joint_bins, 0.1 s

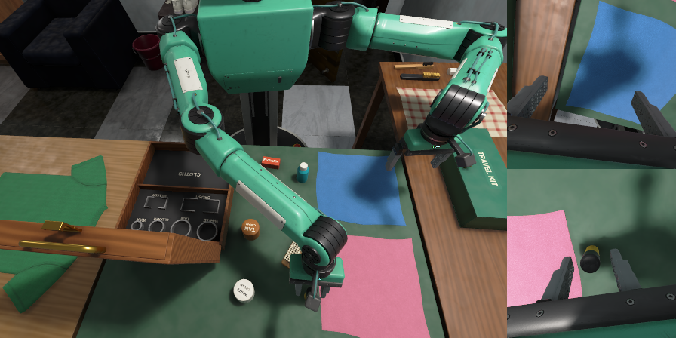R joints 89 -13 -96 31 -98 77 -126, 794 94 57, 26 -4 -96, -13 -99 1, 48. L joints 89 70 -78 112 94 -100 42, 512 395 152, -1 0 -100, 0 -100 0, 110. Torso joints 518. Base. Camera 908 -3 767, -56 -3 -83, 3 100 -6

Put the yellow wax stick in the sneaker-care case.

127 127 128 125 128 127 126 111 128 128 128 128 128 128 128 255 128 128 128 128
